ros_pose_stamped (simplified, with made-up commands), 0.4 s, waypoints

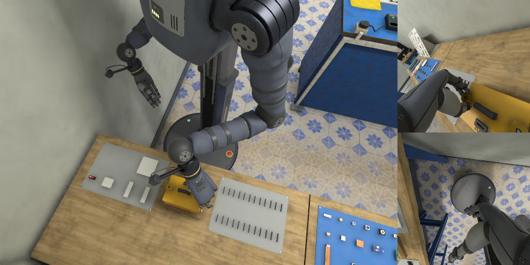R 175 -113 71, 9 92 -37, -8 -36 -93, 96, tips 15 -12 123, 21 106 124, 4 106 125, -13 107 122, -28 104 102. L 342 309 103, 0 0 -100, -19 -98 0, 17, tips 16 -29 125, 24 -59 126, 6 -62 125, -10 -40 65, -21 -39 59. Base. Camera 424 392 847, -31 -30 -90, -68 73 -1
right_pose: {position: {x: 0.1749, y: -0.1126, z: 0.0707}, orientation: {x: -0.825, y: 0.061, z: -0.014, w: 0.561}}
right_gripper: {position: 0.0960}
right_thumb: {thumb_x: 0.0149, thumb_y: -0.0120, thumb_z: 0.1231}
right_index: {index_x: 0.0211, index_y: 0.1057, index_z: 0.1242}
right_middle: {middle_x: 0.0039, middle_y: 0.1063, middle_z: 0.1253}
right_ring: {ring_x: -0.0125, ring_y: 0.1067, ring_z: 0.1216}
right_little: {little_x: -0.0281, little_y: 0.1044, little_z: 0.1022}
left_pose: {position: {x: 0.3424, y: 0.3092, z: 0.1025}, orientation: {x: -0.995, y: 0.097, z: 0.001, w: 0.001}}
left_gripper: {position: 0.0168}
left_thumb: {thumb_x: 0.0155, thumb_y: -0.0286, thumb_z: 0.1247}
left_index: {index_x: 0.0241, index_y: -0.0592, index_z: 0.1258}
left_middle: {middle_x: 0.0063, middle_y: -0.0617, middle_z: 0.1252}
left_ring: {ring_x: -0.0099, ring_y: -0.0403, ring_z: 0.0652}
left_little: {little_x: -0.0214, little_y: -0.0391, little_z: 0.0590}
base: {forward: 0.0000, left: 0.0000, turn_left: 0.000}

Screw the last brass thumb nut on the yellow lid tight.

right_pose: {position: {x: 0.1745, y: -0.1124, z: 0.0708}, orientation: {x: -0.825, y: 0.061, z: -0.014, w: 0.561}}
left_pose: {position: {x: 0.3422, y: 0.3106, z: 0.1020}, orientation: {x: -0.871, y: 0.491, z: 0.001, w: 0.001}}
left_gripper: {position: 0.0012}
left_thumb: {thumb_x: 0.0153, thumb_y: -0.0424, thumb_z: 0.1204}
left_index: {index_x: 0.0222, index_y: -0.0535, index_z: 0.1234}
left_middle: {middle_x: 0.0059, middle_y: -0.0556, middle_z: 0.1231}
left_ring: {ring_x: -0.0099, ring_y: -0.0404, ring_z: 0.0608}
left_little: {little_x: -0.0204, little_y: -0.0391, little_z: 0.0560}
